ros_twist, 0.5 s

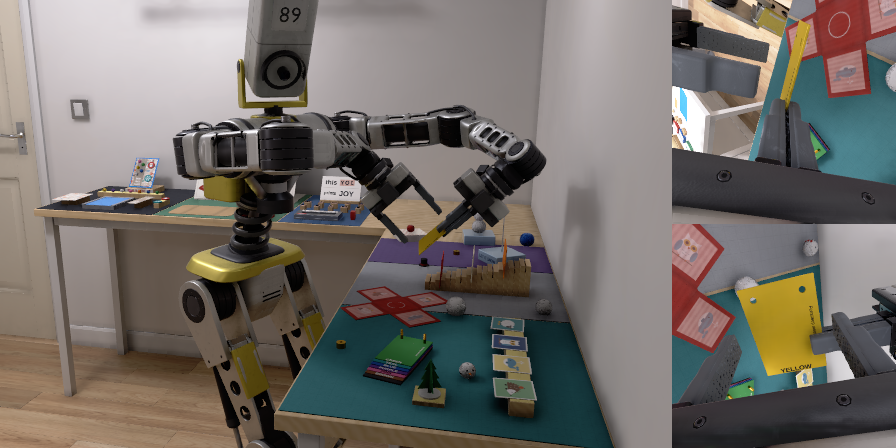R 382 79 202, 58 37 -73, 61 39 69, 82. L 439 80 199, -61 -38 -69, 59 37 -72, 1. Base. Camera 1053 -1014 512, -62 75 -24, 77 63 0

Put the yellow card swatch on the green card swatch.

right_twist: {linear: {x: 0.007, y: 0.006, z: -0.010}, angular: {x: 0.00, y: 0.00, z: 0.00}}
right_gripper: {position: 0.082}
left_twist: {linear: {x: 0.000, y: 0.000, z: 0.000}, angular: {x: 0.00, y: 0.01, z: 0.00}}
left_gripper: {position: 0.000}
cmd_vel: {linear: {x: 0.000, y: 0.000}, angular: {z: 0.000}}
